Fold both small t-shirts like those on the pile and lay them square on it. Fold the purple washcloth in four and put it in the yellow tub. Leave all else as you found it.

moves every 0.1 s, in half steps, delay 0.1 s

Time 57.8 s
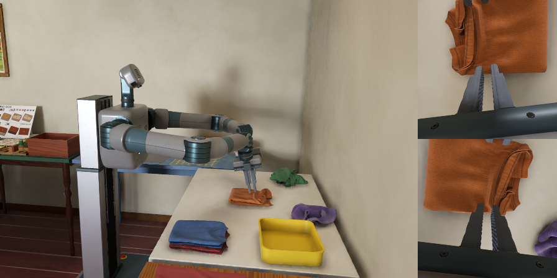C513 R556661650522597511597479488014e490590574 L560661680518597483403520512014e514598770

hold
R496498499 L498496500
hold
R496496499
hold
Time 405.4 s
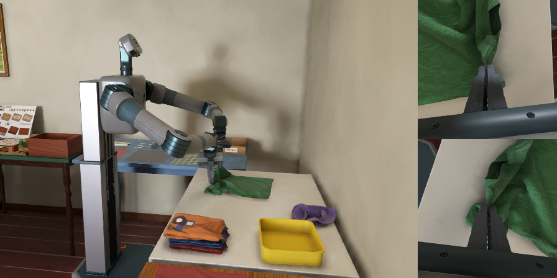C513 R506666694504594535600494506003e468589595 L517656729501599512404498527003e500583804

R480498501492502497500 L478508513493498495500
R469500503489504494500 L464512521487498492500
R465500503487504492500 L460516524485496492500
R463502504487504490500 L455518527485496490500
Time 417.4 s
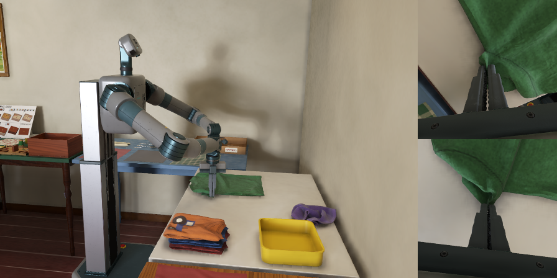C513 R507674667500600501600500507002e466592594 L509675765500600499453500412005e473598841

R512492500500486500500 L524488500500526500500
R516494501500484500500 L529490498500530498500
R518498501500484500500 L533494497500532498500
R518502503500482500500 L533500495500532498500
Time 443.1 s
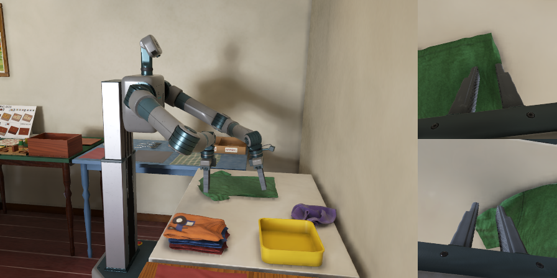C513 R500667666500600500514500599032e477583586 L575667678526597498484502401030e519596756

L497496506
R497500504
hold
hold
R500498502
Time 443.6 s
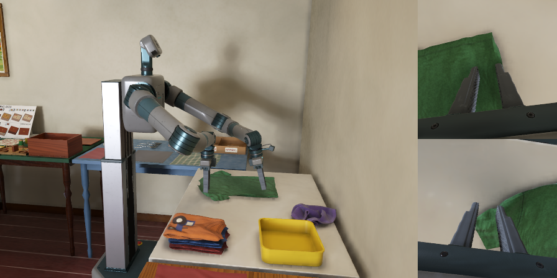C513 R500667666500600500514500599032e477583586 L575667679526597498484502401030e520596757

hold
B501500500
B508500500
B519500499
B530500499
B534500499
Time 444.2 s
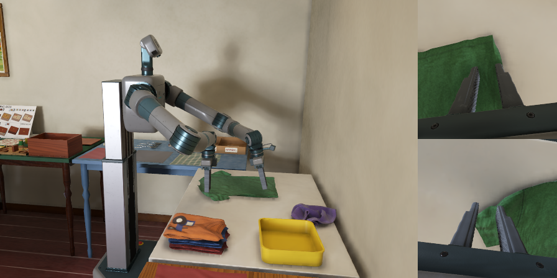C513 R503667665501600500515500599032e480583586 L577666679526597498484502401030e523596756

B529500499
B517500499
L489490502498500498500
hold
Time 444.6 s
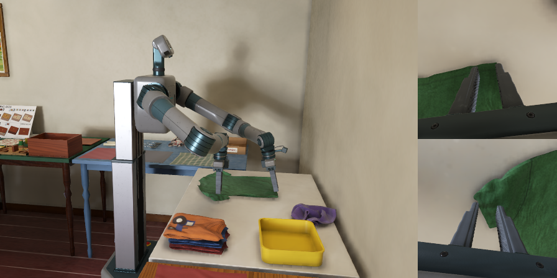C513 R516668664499600500515500599032e491583584 L591668677525597498484502401030e534596755

L491492503
hold
R506502501
hold
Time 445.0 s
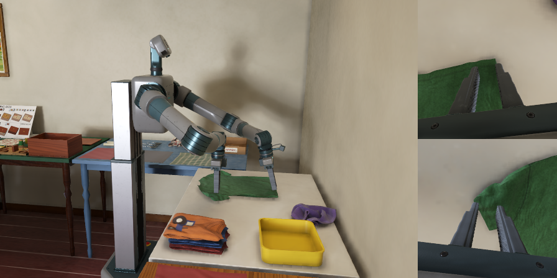C513 R513667664500600500515500599032e491583584 L588667677526596497484501401030e534596755

hold
hold
hold
hold
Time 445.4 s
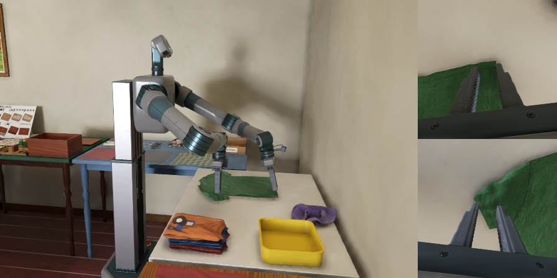C513 R514667664500600500515500599032e491583584 L589667677526597497484501401030e534596755

hold
R496514499500498500500 L500512498500496500500
R492528499500494500500 L501526492498494500500
R490540498500492500500 L502536488498492500500
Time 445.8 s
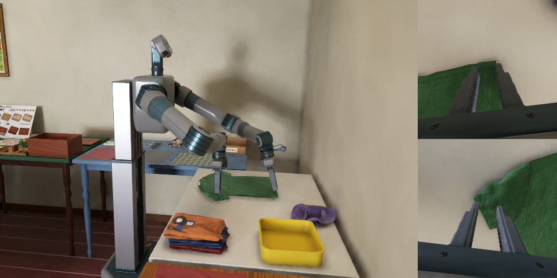C513 R514668664500600500515500599032e491583584 L589668677526597497484501401030e534596755

R490540496498492500500 L500538488498492500500
R492536499 L501532494498494500500
R496528499 L498526498
R498520502 L500518502
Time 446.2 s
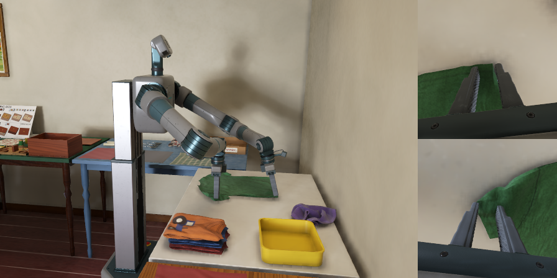C513 R513675663500600500510500599032e489587585 L589674674526597498489500401030e531598751

R498514502 L498512502
R498510502 L498508502
R500506502500500498492 L498504502500500500495
R499504504 L497502504
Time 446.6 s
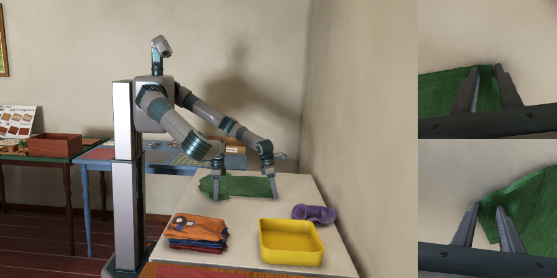C513 R513678663500600500510500599032e489588585 L590677674526597497490500401030e530599750

R499504506500500500490 L499502506500500500493
R499504506 L499502506
R499504506500500502492 L499502508498500500492
R499504508 L498502510
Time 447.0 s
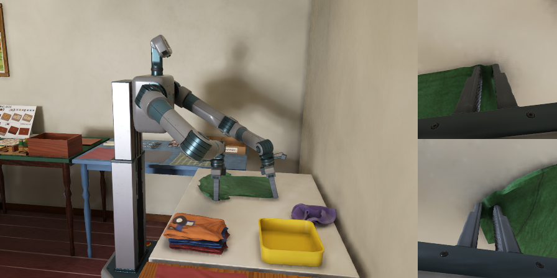C513 R513678664500600500510500599021e489589586 L590677675526597498489500401020e530599750

R499504508500500500496 L498502510500500500497
R499502508 L498502510
R499502508500500500496 L499502508500500500497
R499502508 L499502508
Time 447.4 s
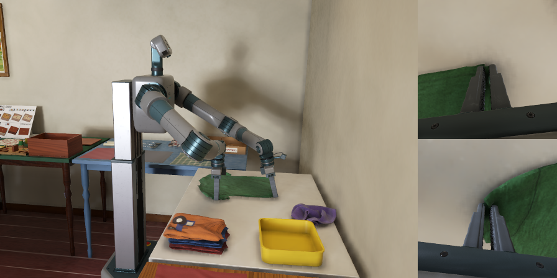C513 R513678665500600500510500599010e490589586 L590677676526596497489500401010e531600751

R499502508 L499502508
R499502508 L500502510
R499502508 L500502510
hold
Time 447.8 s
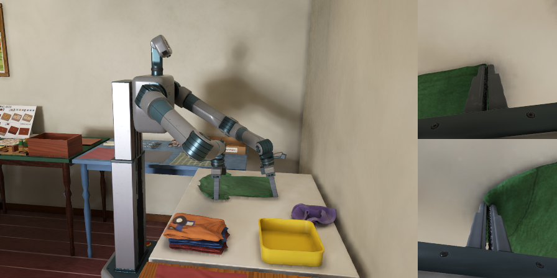C513 R513678665500600500510500599005e491589587 L590677676526596497489500401004e531600752

R499502506 L499502508
hold
hold
hold
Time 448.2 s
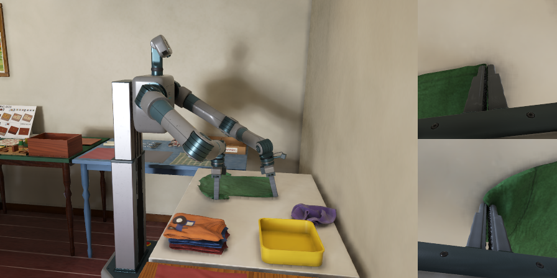C513 R513678666500600500510500600005e491589587 L590677677526596497489500401004e531600753

hold
R499488504498500500500 L499496504496500501500
R499472508494500499500 L501490506491502503500
R501454516492500501500 L501484508486504502495
R500446524490500500500 L500476512484504501500
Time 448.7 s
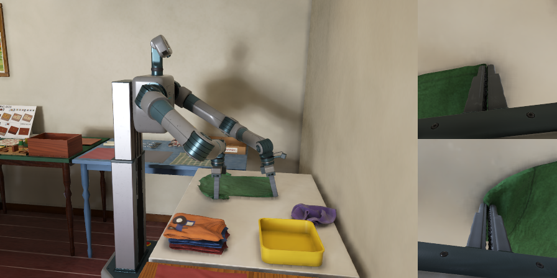C513 R513676666500600499510501600005e492589588 L590677677525597495489498401004e531601755

R500442538489500502500 L499474516482504501500
R500442549488500500500 L499472520479506503500
R502444563488500502500 L500474524477506502500
R504448576486500502500 L502476529477506502500e506510574
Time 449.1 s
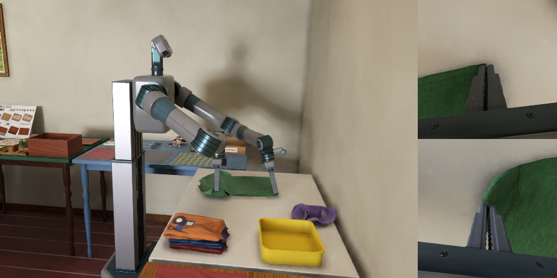C513 R514667672499600493510507599005e500587594 L590673679524596485487488402003e533603765

R506458588486500502500 L501480533477506502500e504510576
R507466596486500502500 L502482537477506502500
R506480600486500502500 L502486539475506502500
R506492600486500502500e572488633 L502490537475506502500
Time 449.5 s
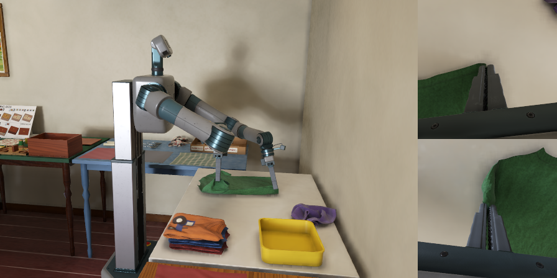C513 R515659686498599485510515598005e515587612 L591670684522593471483475405003e534605778

R505506596486500500500e564478630 L503496535475506502500
R504518588488500500500e550484621 L503502533477508502500
R502528575488500500500e534498607 L502506529477506502500
R502538563490500500500e527492597 L500510524479506503500
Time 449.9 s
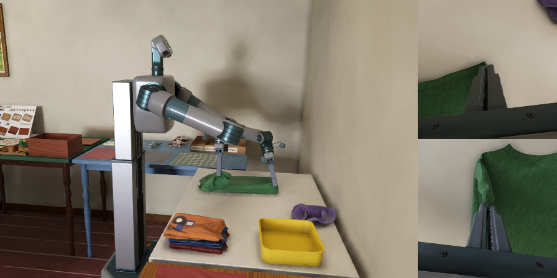C513 R516660702498597476510524597005e526585635 L592669690520588457480461410003e532608790

R503542547490500500500e519494582 L499512516480506501500
R503544535490500500500e510506566 L500514514482506501500
R500544522492500501500 L499516508484504501500
R498542512492500501500 L499514504486504502500
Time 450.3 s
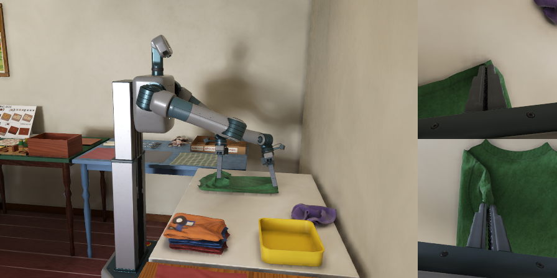C513 R517667712497595469510531595005e530584650 L592671694517583446478450416003e529612797

R499528504 L498510502490502500500
hold
hold
hold
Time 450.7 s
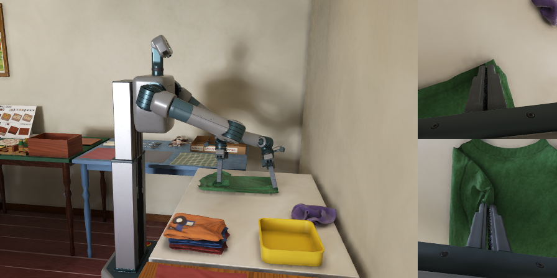C513 R517672713496594466510535593004e529588655 L592673695515579440477444420003e526615799

hold
hold
R498498498 L499498496
R499498496
L497498495
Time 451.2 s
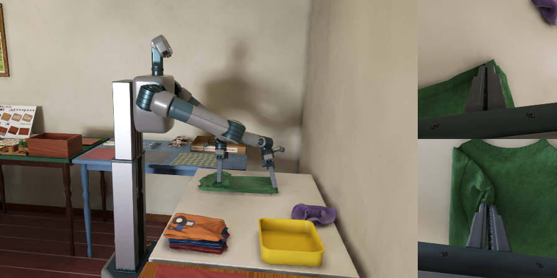C513 R517672713497594466510534593004e529588655 L592673695515579440477444420003e526615799

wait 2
L498498500
hold
R497500504 L500498502
R498500510498500500500 L499498506496502499500
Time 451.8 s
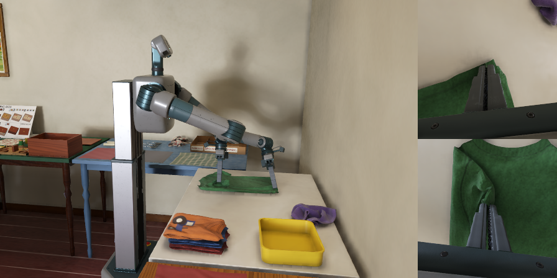C513 R517672713497594466510534593004e529588655 L592673694515579440477444420003e526615799

R499500518 L500500512492502501500
R500500522496500499500 L499500516490502500500
R500500526496500501500 L501500516489502502500
R500500524496500501500 L502498514490502500500
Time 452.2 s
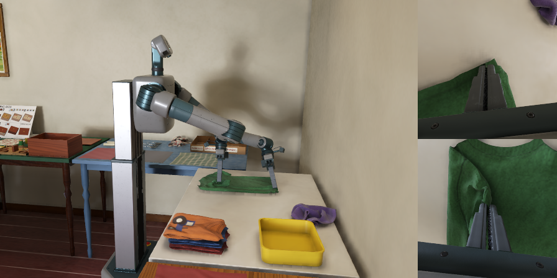C513 R517673716497593464510536593004e529588658 L593674696514576437476441423003e525616801

R501500520496500499507 L502498514492502501510
R501498516 L498496514496502499508
R500494514500500500512 L498494514498502500510
R500492514 L498492514500500500500
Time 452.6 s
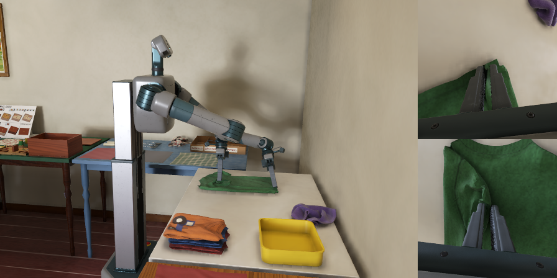C513 R518673720496593462510538592022e529588663 L593674699513574434475438426011e524617803

R501494520502500500500 L501494520502500500500
R501496533502500498500 L501496533506498499500
R503498545504500499500 L501498545510498500500
R504500553506500499500 L500498551510496500500
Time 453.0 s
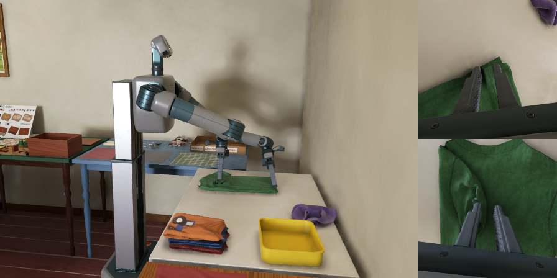C513 R518672724496593463509537592024e530588666 L593673703514575435476439425023e524616806

R504492551510500500500 L498490552514496498500
R503480545514500498500 L496480552521494497500
R501464535521500497503 L491464543527494496500
R500452524523500496500 L486452534531492497500
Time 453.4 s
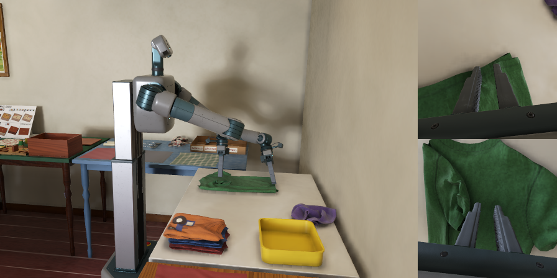C513 R519670733496595469509531594024e530588671 L593671713516580443477447418023e524614812

R500456514521500497500 L486454522527494498500
R499470506
L495488505
L498496502502500500500
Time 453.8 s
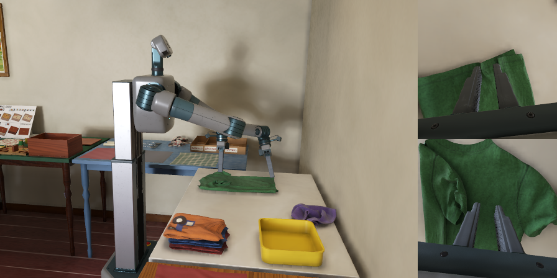C513 R520664735498598479510521597027e531585667 L592665716519587455480459411023e527608814

hold
hold
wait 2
R495494481500500500497 L500494522502500500500e504488513
R493490465500500500494 L500490549506500503503
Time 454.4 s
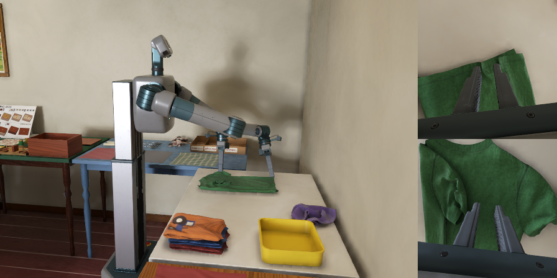C513 R520664735498598479510521597027e531585666 L592665717519587455480459411023e527608814

R493490444 L500486575507498505500
R490494434500500500490 L495484582507498505500
R490500423 L490484588509498506500
R488506421500500500488 L486484591509500506500
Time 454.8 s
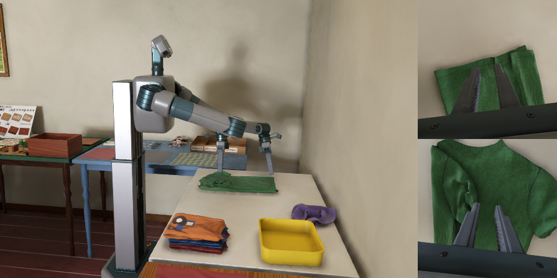C513 R519663728498598479510521597025e531584659 L592663727517589458481462410026e527605821

R489514419 L479484596511500506500
R488522423500500500497 L472484597509500506500
R489530429 L464486600511498506500
R489536440 L456488598511498508500e471474568
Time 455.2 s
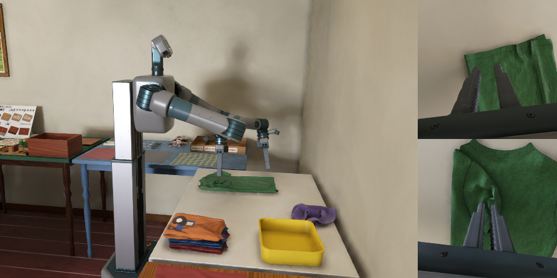C513 R517665714498598479510521597010e529584646 L589661743515592464483466407026e524601832

R492544458 L446490597511498508500e467474570
R497544481 L439490594511500508503e462472571
R500534512 L427492590511500508500
R504518541500500500503 L422494585511500508500
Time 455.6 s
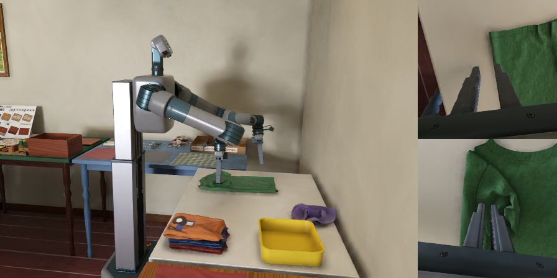C513 R516672706498598479510521597010e526587638 L581659760512595469485471405029e517597845

R506506564 L413496577511498508500
R506502574500500500497 L408496570511498508500
R508500576 L403496562511498508500
R506502576e504516574 L400498553511500508503
